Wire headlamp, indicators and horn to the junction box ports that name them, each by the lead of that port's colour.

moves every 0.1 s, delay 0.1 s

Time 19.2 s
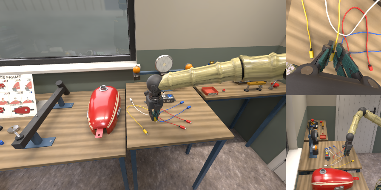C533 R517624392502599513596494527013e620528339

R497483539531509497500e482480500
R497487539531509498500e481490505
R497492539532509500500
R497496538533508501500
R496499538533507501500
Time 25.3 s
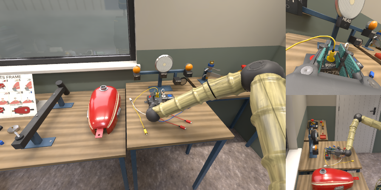C534 R527623442519504598598501481026e604545353

R512481470482482509500
R518490474479479507500e564468449
R521497477478477505503
R521500477479476504500
R522501477481476503505e548486449
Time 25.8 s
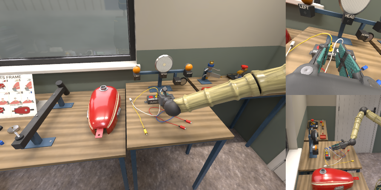C533 R534616427485535592599511512027e634530331

R522501478483477501500e536487455
R521501478485478499500e517473463
R519500479486480497504e492452475
R517498482488483494500e465432486
R517498484490485492500e443423494
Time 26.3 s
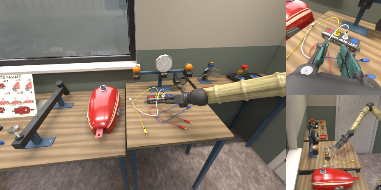C533 R545617415453560565587519546036e647517309

R518499485490486491504e433428497
R519499485490487488500e428438500
R519500485490488485500e428448502
R518499485490488483500e432458503
R520501482488485480500e432467505
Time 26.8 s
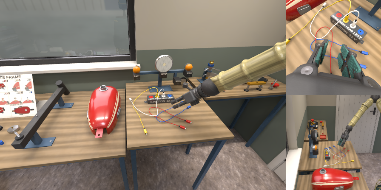C533 R555616406452578540575514564040e616484307

R523504480486482477500e426474509
R523509481485482476503e421483515
R520514484485484475503e418493521
R514518489489488478500
R508521495493493483500
